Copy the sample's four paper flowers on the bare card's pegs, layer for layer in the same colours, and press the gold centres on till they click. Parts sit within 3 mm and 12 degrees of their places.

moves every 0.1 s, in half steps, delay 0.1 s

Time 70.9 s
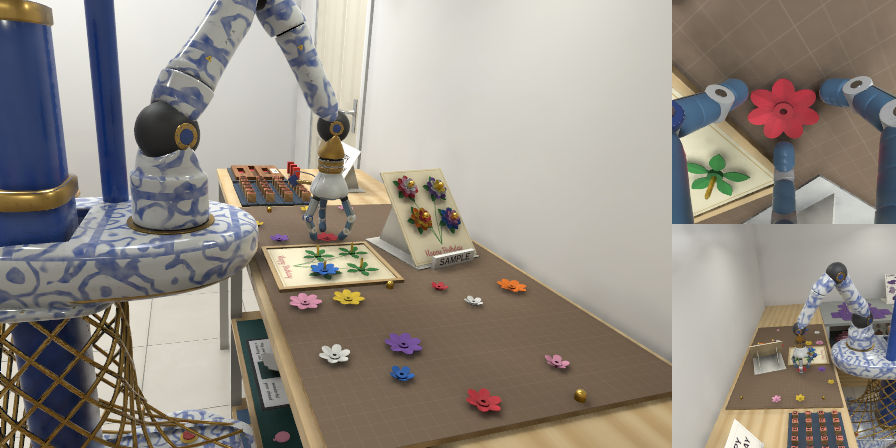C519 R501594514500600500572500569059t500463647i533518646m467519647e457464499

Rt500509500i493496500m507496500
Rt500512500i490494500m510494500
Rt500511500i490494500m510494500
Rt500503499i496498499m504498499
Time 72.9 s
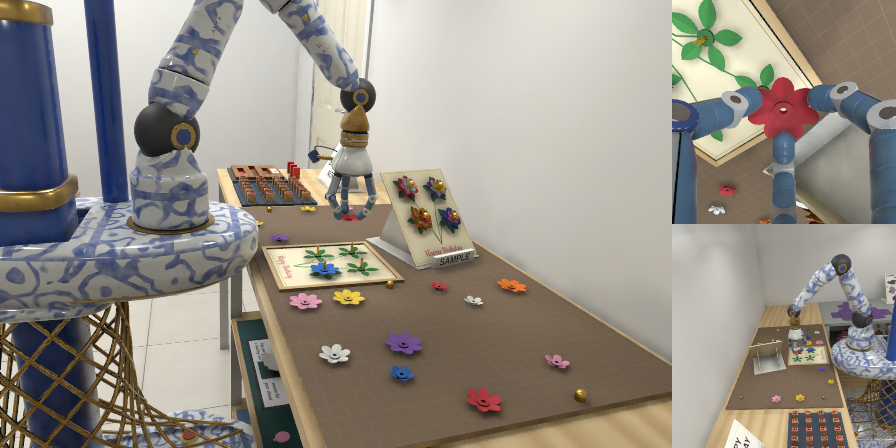C519 R515575495500600500575500566038t500474646i524514646m477513646e456458486

R520498472
R513498482
R507500493
hold
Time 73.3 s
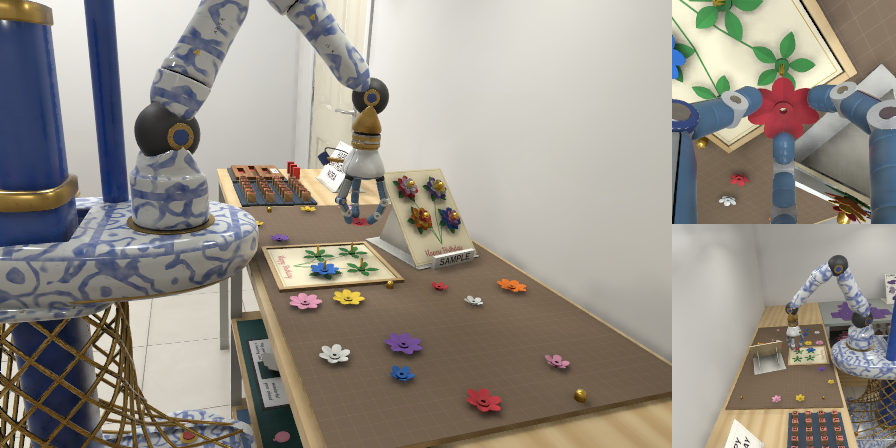C519 R519575490500600501576500565038t500474646i524514646m477513646e458458485

R500500500
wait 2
R496504502
R490510502
R487522505
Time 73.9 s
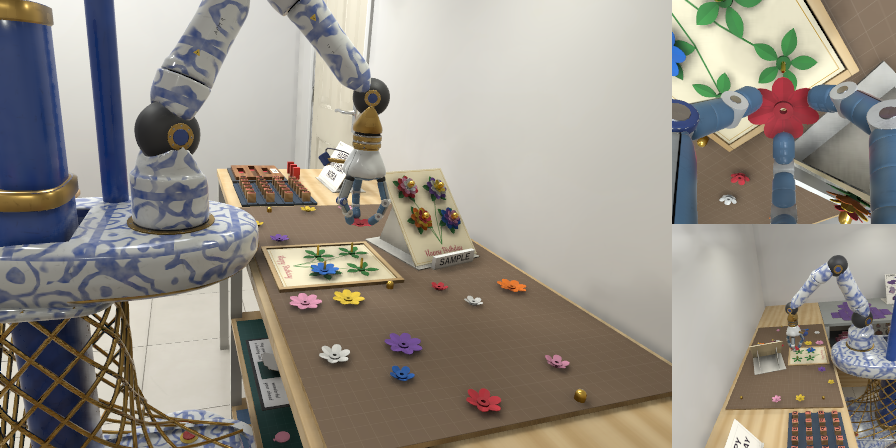C519 R518576490500600500576500565038t500474646i524514646m477513646e458458485

R485530505e506508517
R489534503
R494534503
R497532500
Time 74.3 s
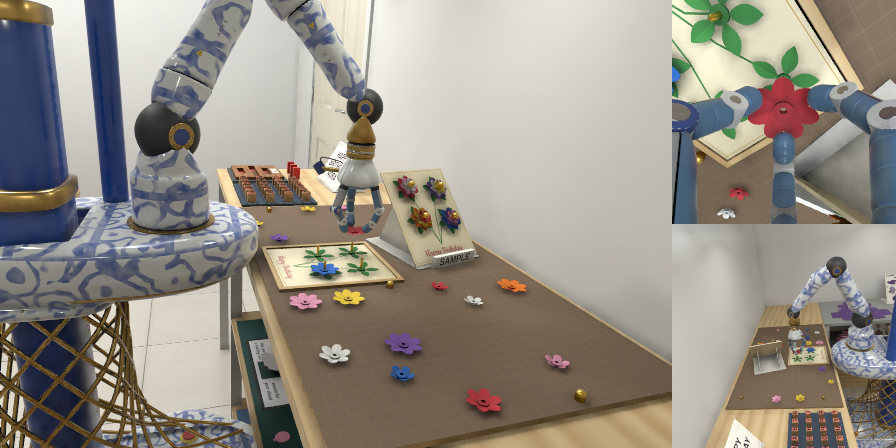C519 R516582491500600500576500565038t500474646i524514646m477513646e461461488

R500526500
R500524500
R500524500
R500520500
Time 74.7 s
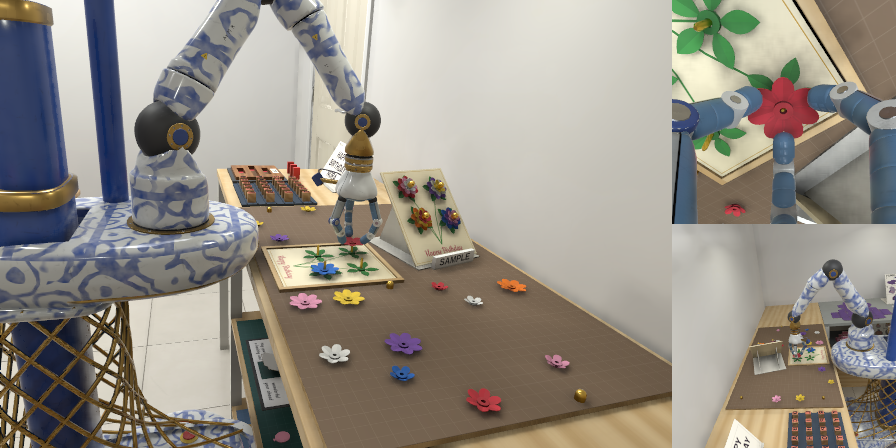C519 R516588491500600500576500565038t500473646i524514646m477513646e464463490

R500516500m503499499
Rt500499500i499500499m500500499
Rt500493500i504503500m495503500
Rt500490501i508505501m491505501
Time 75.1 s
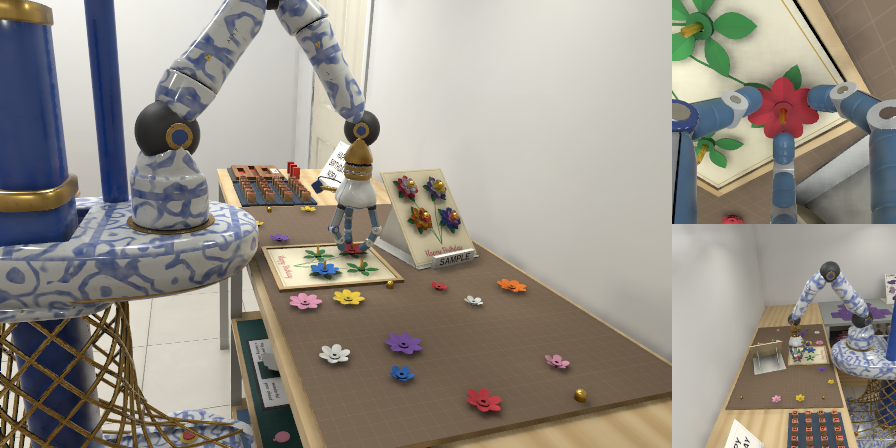C519 R516591491500600500576500565038t500473646i524514646m477513646e466464490

Rt500491501m492505501
hold
Rt500498500i502501500
hold
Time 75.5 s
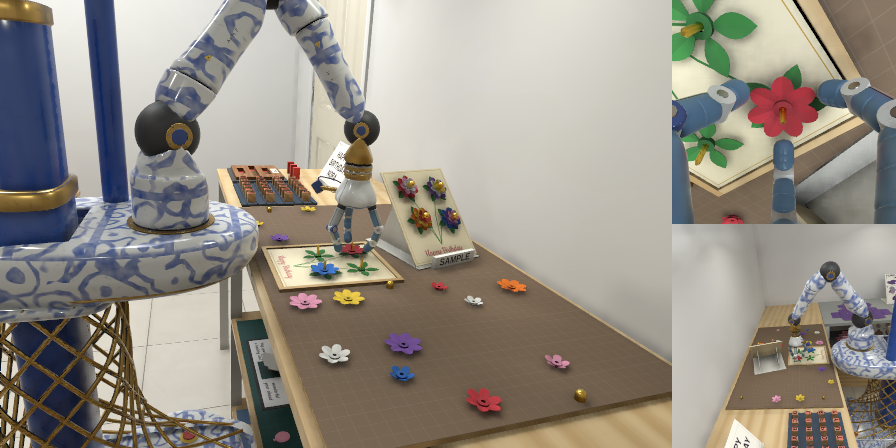C519 R516591491500600500576500565058t500463647i532519647m468518647e466464490

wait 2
R500492500
R501480499i501500500
R502464491
R503456479
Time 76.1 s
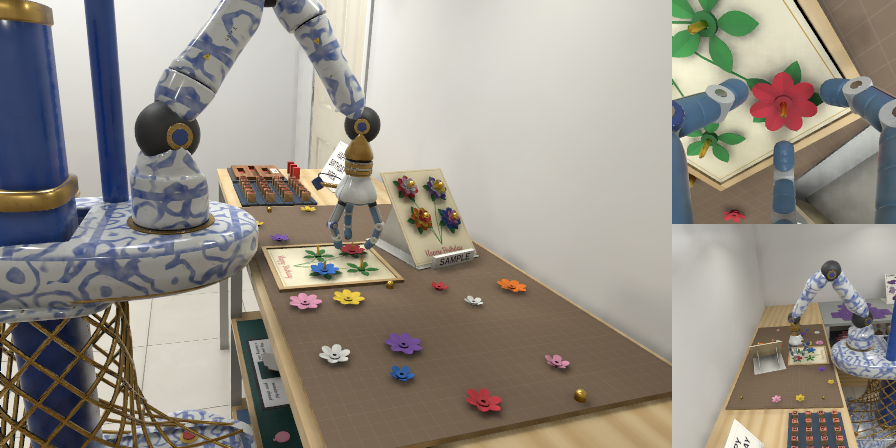C519 R516587490500600500576500565059t500463647i533519647m468519647e463462488

R508458453500496500500
R517466426500494500500
R521480406500492500500
R521490397499492501500
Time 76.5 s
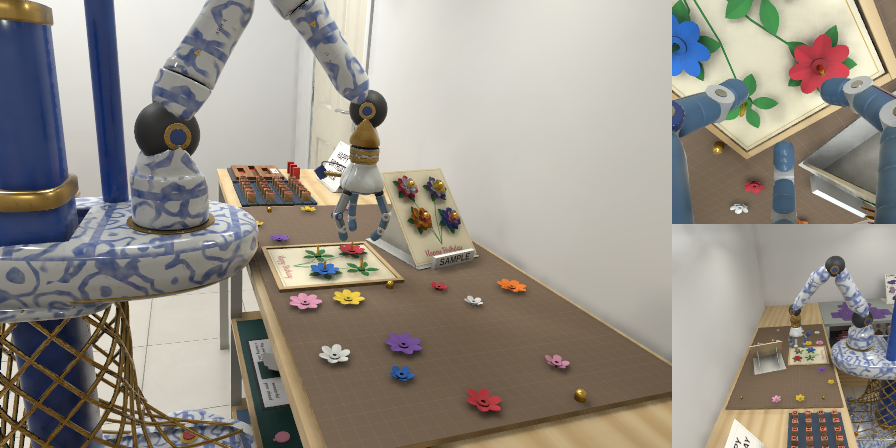C519 R519580476500600501573499568059t500463647i533519647m468519647e462459480

R521498394499490501500
R522502393500488500500e531510469
R522504393499486499500e534514466
R521506394499486499500e536516460
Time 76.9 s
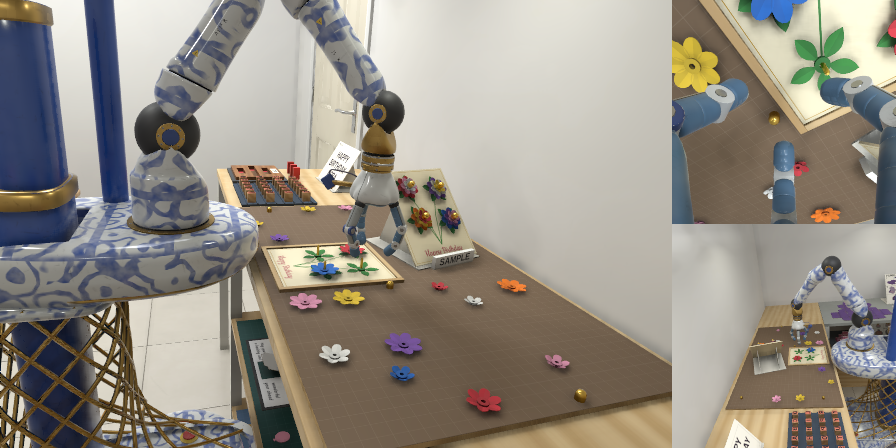C519 R524580453500600501567500574059t500463647i533519647m468519647e469461472

R522508393499486499500
R522508393499488499500
R522508393499488499500
R522506396499488499500
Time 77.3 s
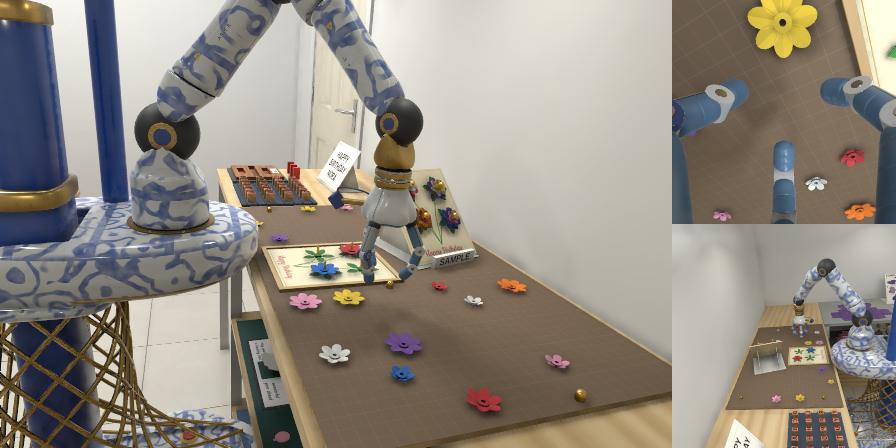C519 R529582430500600501559499581059t500463647i533519647m468519647e477465462

R521506400499490501500
R519506409500494500500
R516506423499496499500
R513504439499496499500
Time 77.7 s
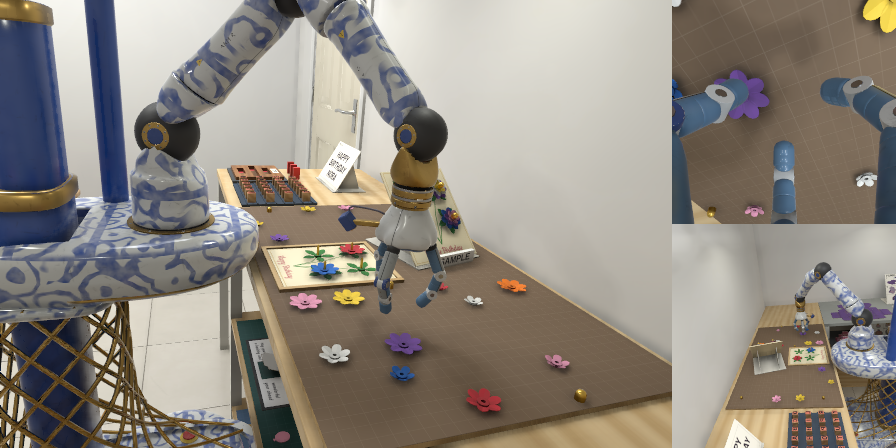C519 R533583412499600501555499584059t500463647i533519647m468519647e482470453

R508502459
R505502474499498499500
R502500489
hold
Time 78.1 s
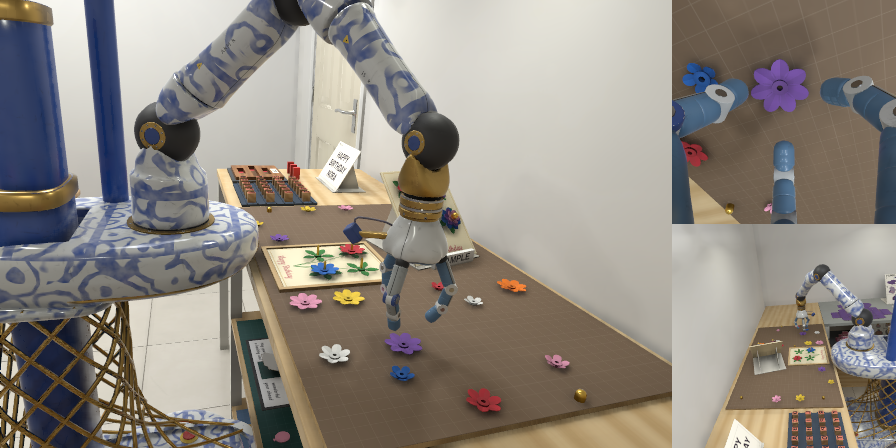C519 R534583404500600500553500585059t500463647i533519647m468519647e485473447

hold
R500500500
hold
R500504500
R500512500500502500500
R500522497
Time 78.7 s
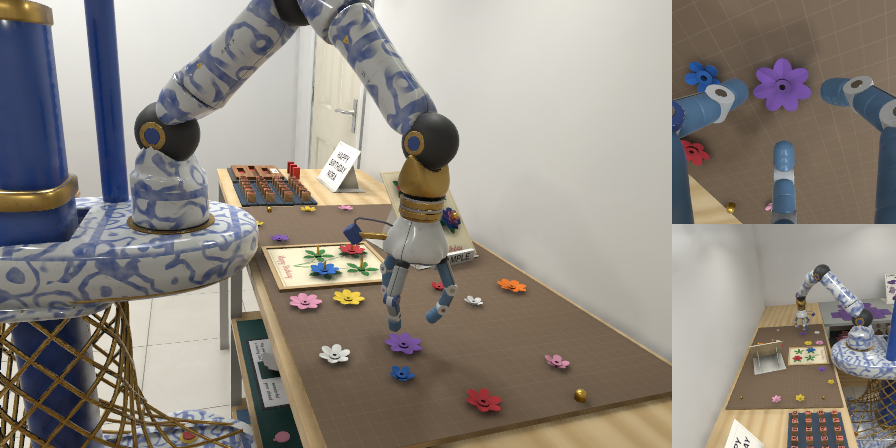C519 R534584403500600500553500585059t500463647i533519647m468519647e485474447

R500530497500502500500e516516501
R499534499500502500500
R500532500
R499526499
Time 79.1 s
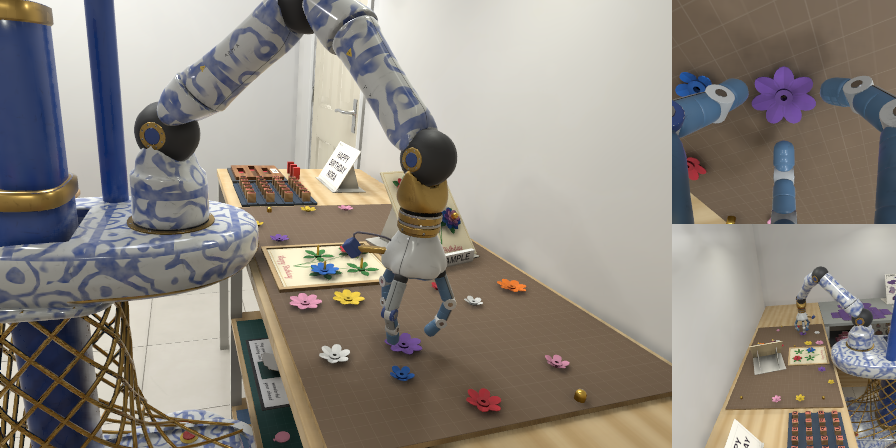C519 R534591403500600500554500584059t500463647i533519647m468519647e488477446

R500516500
R499508501
hold
R500500500
